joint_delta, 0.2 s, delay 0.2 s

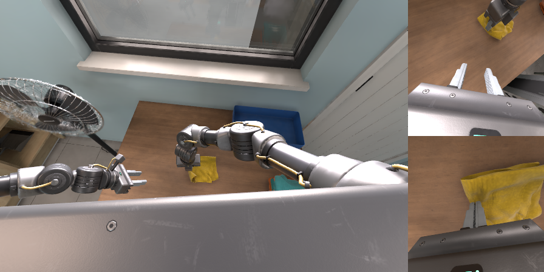R joints 48 -13 -101 47 -60 -29 146, 389 54 18, 0 0 -100, 0 -100 0, 2. L joints 39 65 -98 118 -14 -19 59, 311 259 146, 21 -52 -83, -80 -58 16, 41. Torso joints 936. Base. Camera 115 -3 854, 48 -3 -88, -6 -100 0

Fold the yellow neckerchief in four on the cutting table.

R496495497484508506489510 L500500500499500501500500
